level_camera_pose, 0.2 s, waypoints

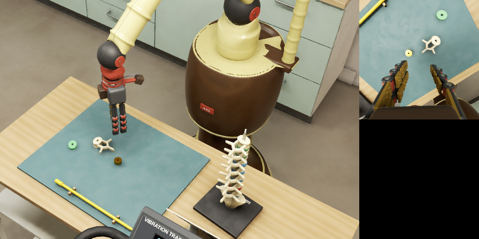R -140 1250 1199, 2 100 1, -36 0 93, 52. Base. Camera 1417, 4 72 70, 100 -5 0
R465813550502600501464500593052 B500500500

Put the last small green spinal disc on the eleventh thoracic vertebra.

R452818552500600501471499596052
